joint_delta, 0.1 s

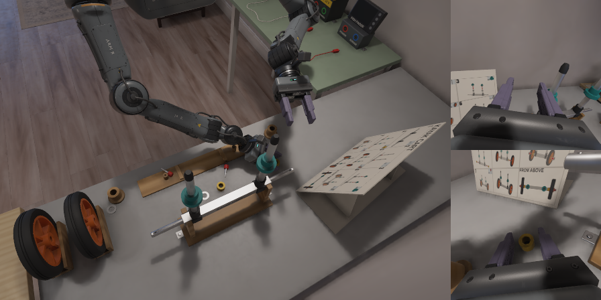R joints 44 7 -100 63 14 -16 -118, 537 151 25, 61 64 -47, 72 -69 0, 50. L joints 24 43 -48 122 13 -41 -138, 584 115 352, 93 -33 -17, -33 -94 0, 50. Torso joints 575. Base. Camera 866 -291 885, -45 29 -84, 48 88 4

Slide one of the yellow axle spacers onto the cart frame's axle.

R499491501485498505502500 L500500500500499500501500
